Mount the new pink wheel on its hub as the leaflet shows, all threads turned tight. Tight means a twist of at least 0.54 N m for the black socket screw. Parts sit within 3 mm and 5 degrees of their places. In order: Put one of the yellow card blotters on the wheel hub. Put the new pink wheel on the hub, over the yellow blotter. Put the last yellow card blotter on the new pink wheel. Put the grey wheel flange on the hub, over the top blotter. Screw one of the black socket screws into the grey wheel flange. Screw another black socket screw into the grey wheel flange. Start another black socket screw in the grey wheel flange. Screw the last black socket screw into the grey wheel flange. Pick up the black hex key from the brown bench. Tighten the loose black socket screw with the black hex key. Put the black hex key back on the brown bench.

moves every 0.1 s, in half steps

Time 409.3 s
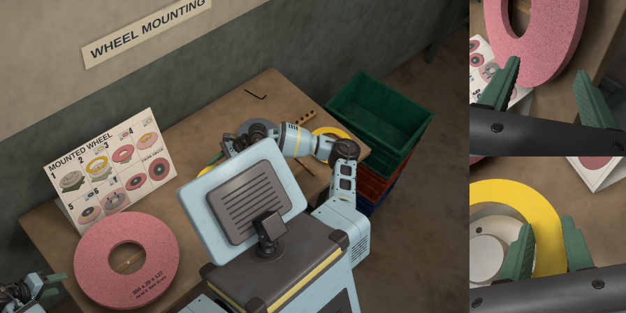C554 R504905521427564477463492593029e618873517 L391902408558564550451577458057e424880341

R502526497512500504500
R501526498507502500500
R501526498
R500522500502500501509
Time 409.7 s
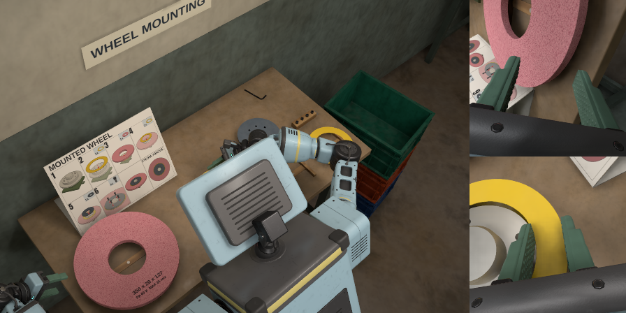C554 R504910521426565480464488593029e620875517 L391902408558564550451577458057e424880341

R500512500
R500504500
hold
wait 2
R500472500 L502504501
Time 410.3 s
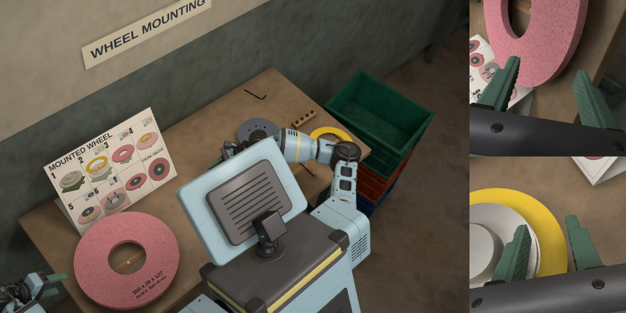C554 R504911521426564480464487592038e620875517 L391902408558564550451577458057e424880341

R497444498498502499519 L503506502
R487442485488508493500 L504506501
R475462466477514487500 L506508502
R470482457474518485500 L505510504
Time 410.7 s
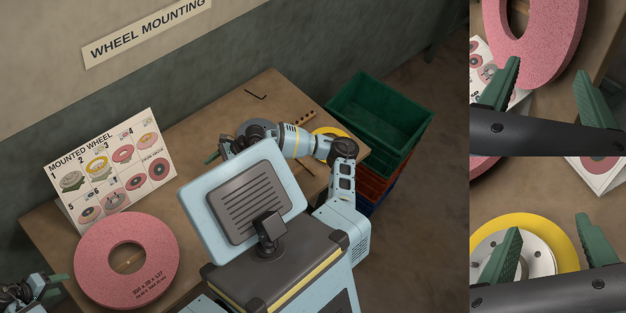C554 R500900516428566478471500596057e617871518 L392904408558564550451577458057e424881340

R470496457471518485500e464488508 L505512504
R470500457471518485500 L508512503
R470500457471520485500 L509512504
R470502454469520484500 L509514504
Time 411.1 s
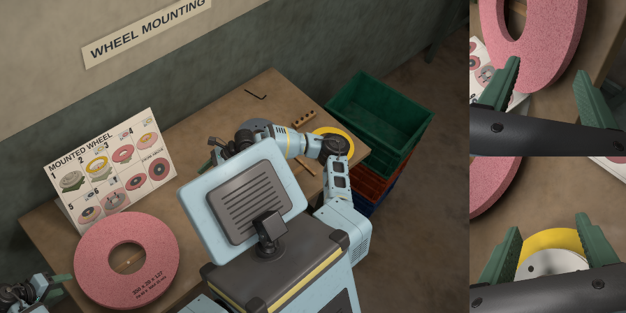C554 R494901506433569473486524596057e609870519 L394906409558564550451577458057e425882339

R468500456471518485500 L508514503
R468500456472518484500 L508516503
R470500457472520484500 L509516504
R470498457471520485500 L511516506
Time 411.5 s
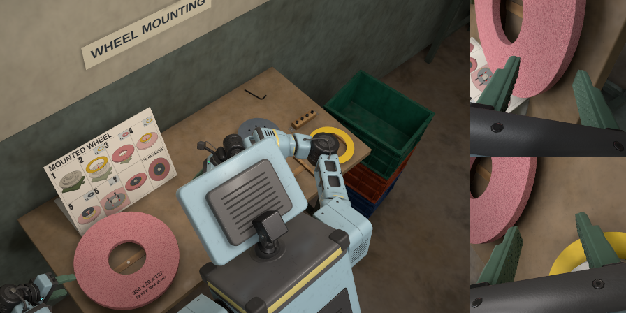C554 R487901497437570468504544590057e599869520 L396910410558564550451577458057e426884338

R470498457469518484500 L511516506
R468500456469518484500 L509516504
R468500456471520485500e461494498 L508514503
R470500454471520485500 L508514503
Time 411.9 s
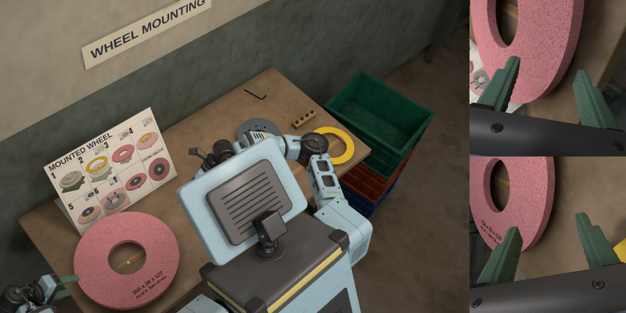C554 R480900487440569461522562575057e591869520 L398913411558564550451576458057e426885337

R471498455471518485500 L508512503
R468498456471518485500 L508510503500502500500
R467500457472520484500 L506510502
R468502456472520484500 L505510504
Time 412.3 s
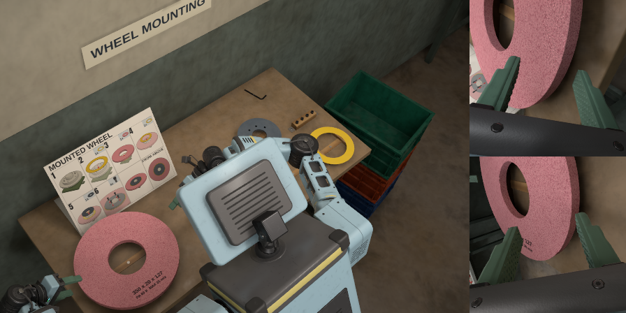C554 R474900478442567454540573556057e582869518 L399915412558564549451576459057e427886337

R472512458473518487500 L505508504
R479546469478514489500 L505506504
R487578480488508493500 L503506502
R496580492494504498500 L502504501
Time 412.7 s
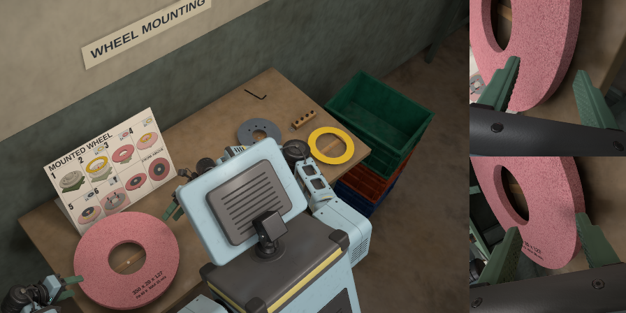C554 R469912472442565450549576542057e576875516 L400917413558564549451576458057e427887337

R500558497 L503502500
R500530500
R500510500 L500500500
hold
hold
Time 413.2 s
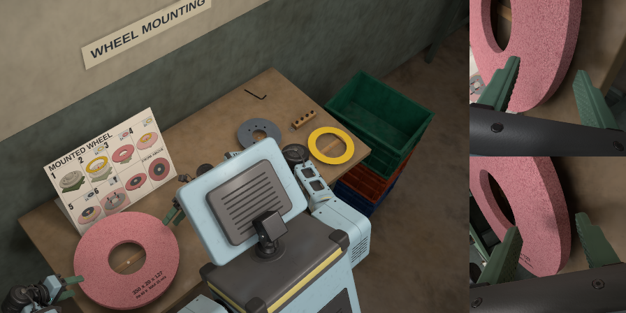C554 R469918472442564450549576542057e577880515 L400917413558564549451576459057e427887336

R493514490 L513518503
R489528479 L525536507501498498500
R485530476e482508491 L526536509
R486522482 L520526510
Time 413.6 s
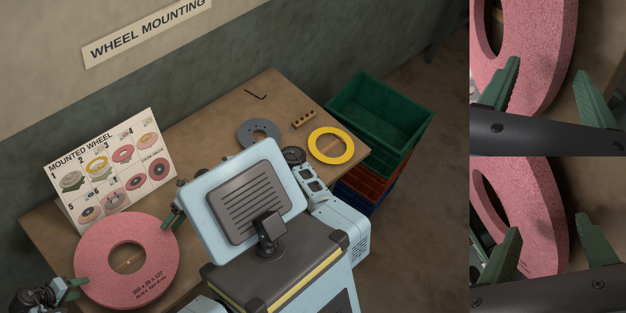C554 R467922468442564450549576542057e574881514 L404923414558564550452577458057e428889334

R485518486 L519520512
R487518487 L516518512
L510510507
hold
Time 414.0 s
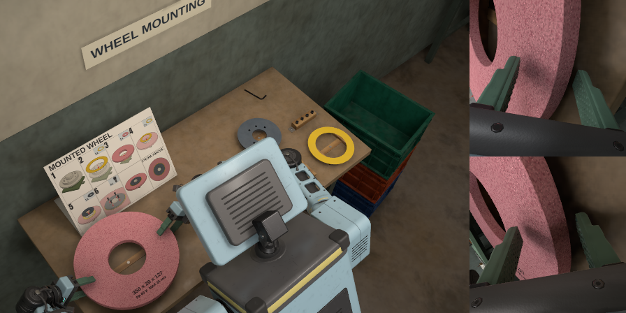C554 R465925466442564450549576542057e571883512 L407926416558564550452577458057e429891334

hold
R500500500500500500460 L500500500500500500460
R500500500500500500460 L500500500500500500460
R500500500500500500460 L500500500500500500460
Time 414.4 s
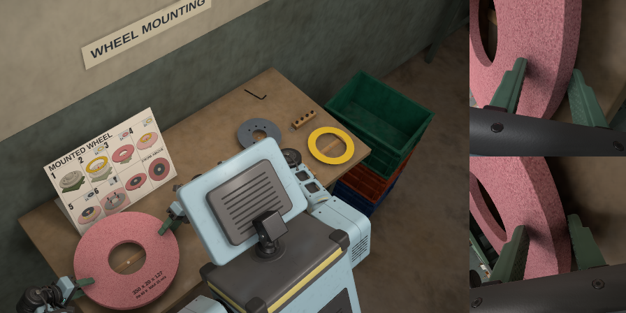C554 R465925466442564450549576542039e571883512 L407926416558564550452577459040e429891334

R500500500500500500490 L498500499500500500490
R498500499501500498490 L500500500496500502490
R498500499502500497490 L500500500495500504490
hold
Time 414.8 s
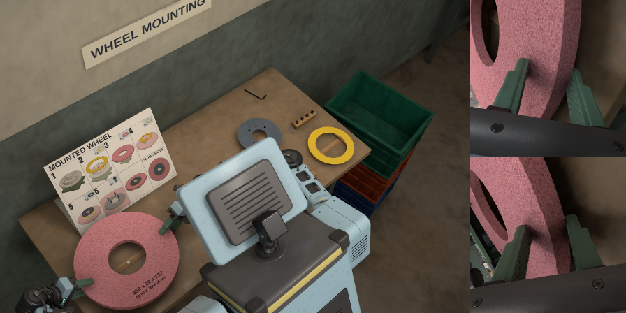C554 R465925466441563449548578540038e572884512 L407926416560562551453578460039e429891334

hold
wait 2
R495486496 L502488504
R492472494 L505472506
R490444493 L507446508
